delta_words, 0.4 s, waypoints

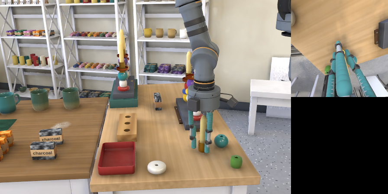R 172 494 864, 1 100 0, -36 0 93, 40. Base. Camera 519, -1 35 94, 100 3 0

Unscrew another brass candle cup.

R up 1 tipaway 0 open 1 B500500500
